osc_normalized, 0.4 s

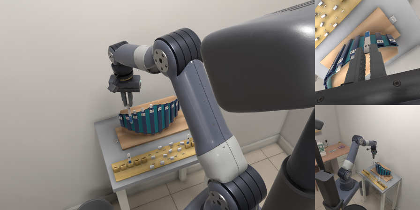R 588 -85 257, -1 2 -100, 76 65 0, 10. Base. Camera -66 370 976, 53 -50 -68, -71 -70 -4

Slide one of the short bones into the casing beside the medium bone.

[0.243, -0.102, 0.102, 0.016, 0.011, -0.381, 0.99, 0.000, 0.000, 0.000]
